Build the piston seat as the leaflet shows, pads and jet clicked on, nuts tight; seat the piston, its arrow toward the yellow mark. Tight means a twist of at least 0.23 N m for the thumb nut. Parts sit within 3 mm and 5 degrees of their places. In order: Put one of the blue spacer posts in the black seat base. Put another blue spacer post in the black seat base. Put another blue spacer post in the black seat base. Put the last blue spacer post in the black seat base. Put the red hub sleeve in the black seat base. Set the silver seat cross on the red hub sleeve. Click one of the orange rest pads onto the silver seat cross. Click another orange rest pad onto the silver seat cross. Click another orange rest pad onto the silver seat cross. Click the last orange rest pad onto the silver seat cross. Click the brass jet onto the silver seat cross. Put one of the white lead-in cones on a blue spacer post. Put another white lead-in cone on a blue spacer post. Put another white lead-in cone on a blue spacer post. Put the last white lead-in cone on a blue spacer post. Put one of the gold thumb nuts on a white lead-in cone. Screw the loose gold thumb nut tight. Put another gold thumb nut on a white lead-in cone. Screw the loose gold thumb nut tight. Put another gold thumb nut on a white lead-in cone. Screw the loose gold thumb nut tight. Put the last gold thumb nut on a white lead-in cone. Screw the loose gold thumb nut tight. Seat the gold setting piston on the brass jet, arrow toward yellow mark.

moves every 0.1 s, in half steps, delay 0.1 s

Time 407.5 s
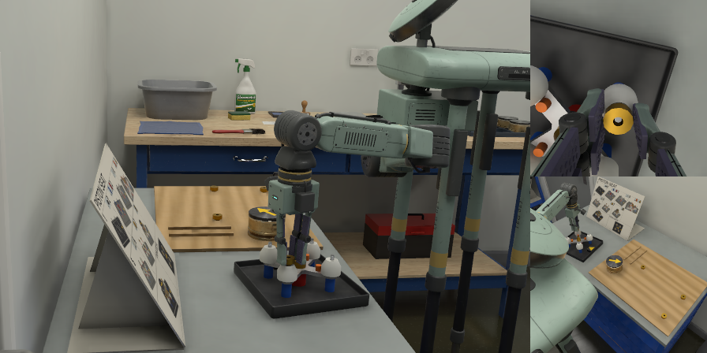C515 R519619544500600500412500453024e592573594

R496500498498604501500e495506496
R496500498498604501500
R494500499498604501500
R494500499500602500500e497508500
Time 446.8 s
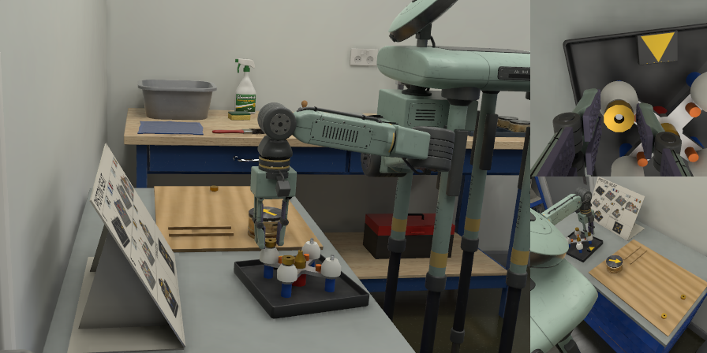C515 R509619568500600500590500544031e594572594

R500500500500388500500
R500500500500388500500e500476507
R500498500500390500500
R500500500500388500500e500472510
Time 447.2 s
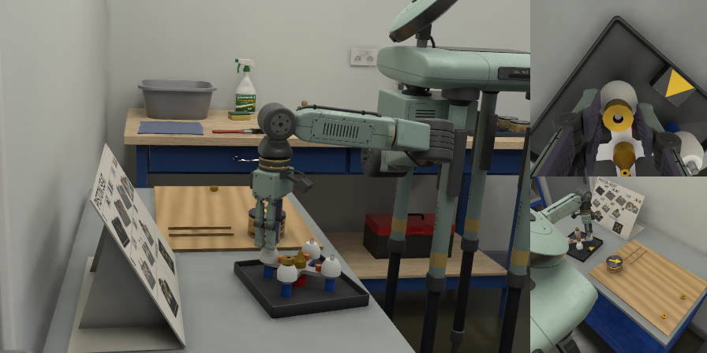C515 R509619568500600500531500595031e595568596

R500500500500388500500e501490504
R500500500500388500500
R498500501500386500500
R499500498500390500500e499502498
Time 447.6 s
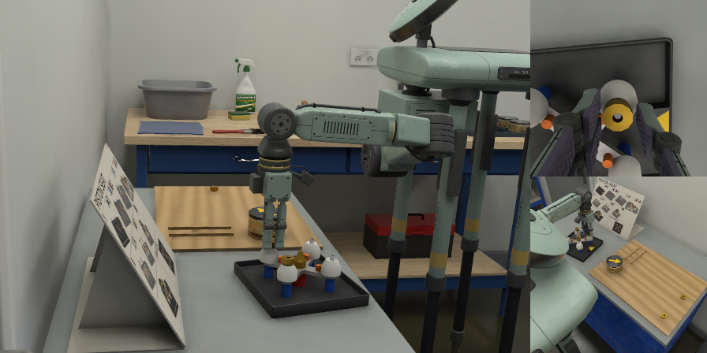C515 R509619568500600500454500589031e595566597

R498498501500386500500
R500500500500386500500
R500500500500390500500e499504498
R500500500500388500500
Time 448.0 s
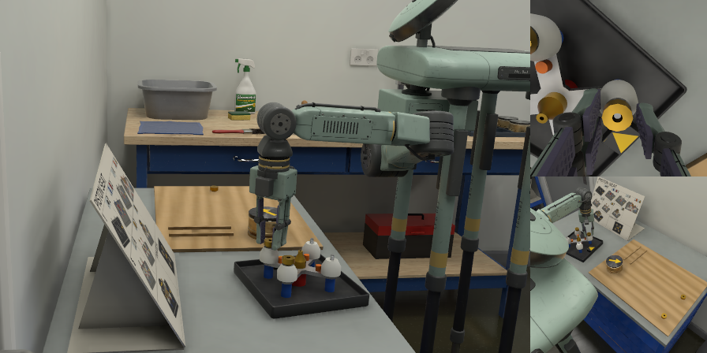C515 R509619568500600500408500538031e594566597

R499502498500388500500
R499500498500386500500e500502500
R500498500500388500500
R502500499500388500500
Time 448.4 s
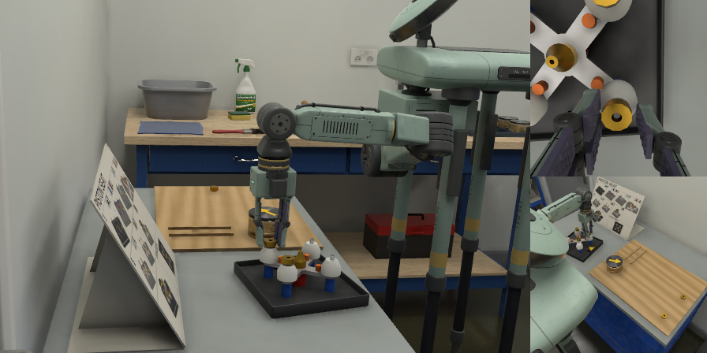C515 R509619568500600500412500453031e594566596

R502500499500386500500e501494502
R500500500500386500500e503508498
R500502500500394500500
R506500501500416500500
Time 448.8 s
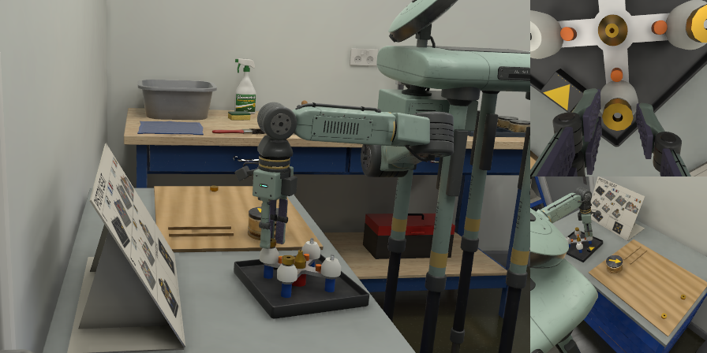C515 R509619567500600500472500404031e594566596

R510498500500446500482
R509498499500488500500
R503502498500526500500
R499502498500564500500e499512496
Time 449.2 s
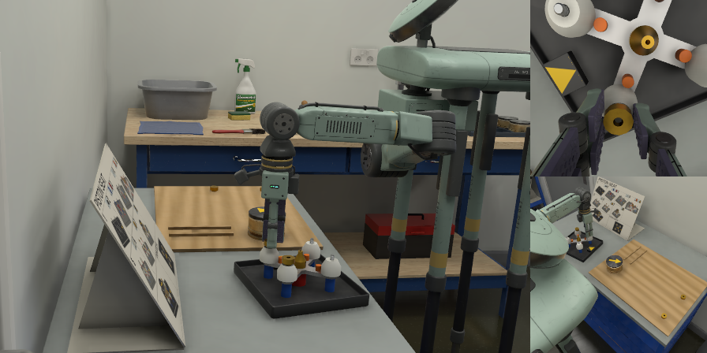C515 R511619567500600500486500401025e596566597

R498502497500588500500
R498502497500602500500
R498502497500604500500e496524491
R496502498500604500500
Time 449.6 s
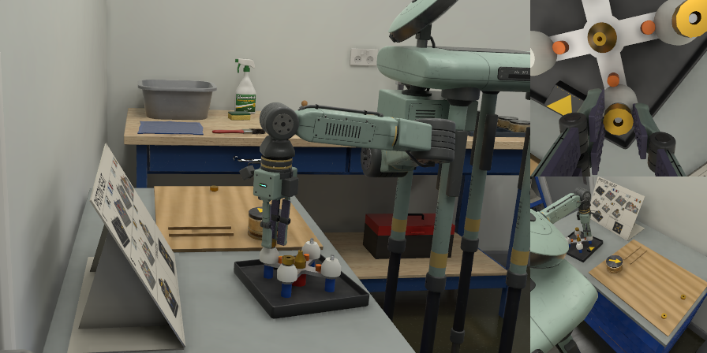C515 R510619567500600500435500424024e595569595

R496502498500602500500e494516495
R496502498500602500500
R494502499500604500500e494516495
R494502499500604500500
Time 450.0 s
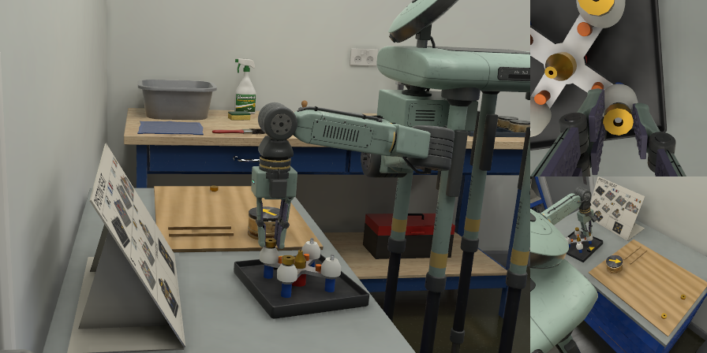C515 R509619566500600500401500486024e594573594

R496502501500604500500e495512496
R496502501500600500500
R496502501500604500500
R497502502500602500500e495514496
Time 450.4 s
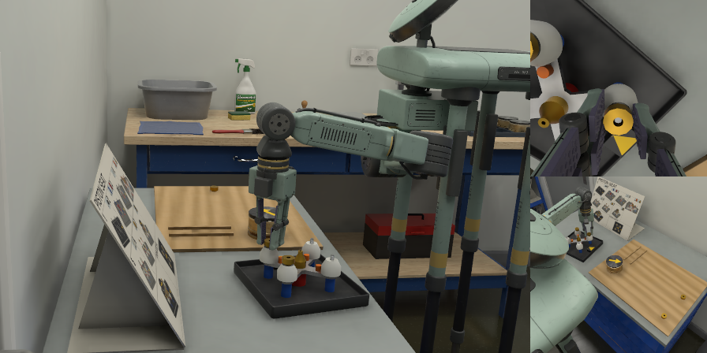C515 R509619567500600500417500556024e593576593

R497502502500604500500
R497502502501604502500e501494502
R497502502501602502500e502484503
R494502502500582503500
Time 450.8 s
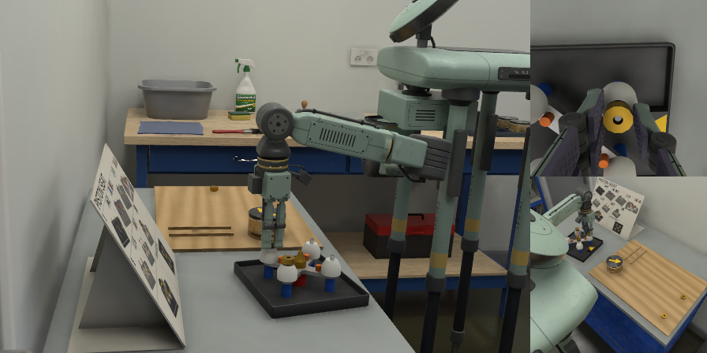C515 R509619568501600501483499599024e593577593

R493502500497556502500
R490502500500530503500
R488502501500514503500
hold
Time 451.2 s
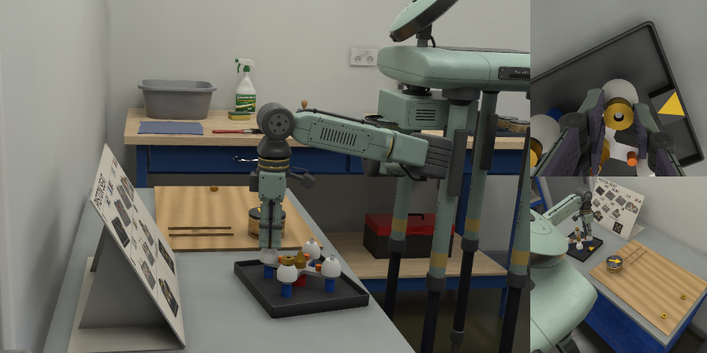C515 R509619568502600500508500600024e593577593

hold
R490502503501538504500e500500500
R491502504501572504500e502506499
R494502505500582503500e500510497
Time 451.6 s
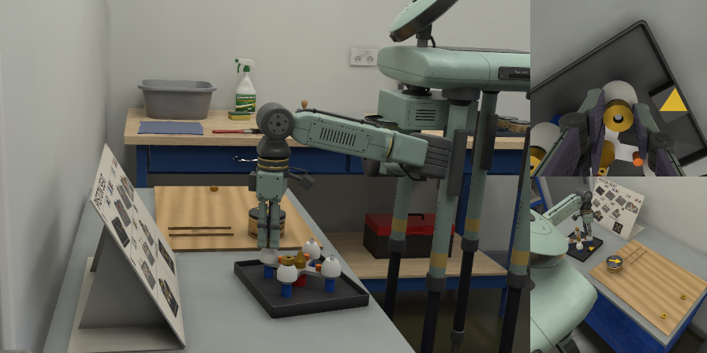C515 R509619568501600500532500595025e593577593

R495502504500568503500e500512497
R494502505501542502500
hold
hold
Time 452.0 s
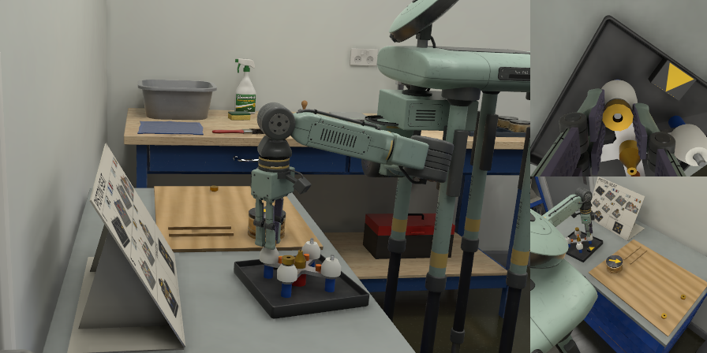C515 R509619568501600500559499581024e593579593

hold
R492502506500518503500e502484503
R492502506500536503500e504478505
R493502507502552503500e504492502
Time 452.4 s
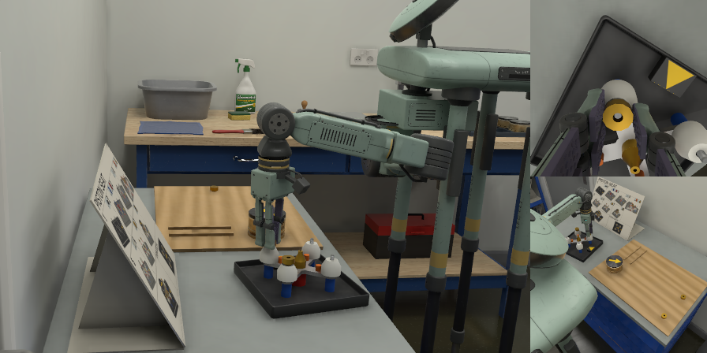C515 R510619568501600499568500574024e594576593

R493500507502562503500e502506499
R494500509501566502500e498512497
R496500508501566502500e498512497
R497500507503556500500e502508499
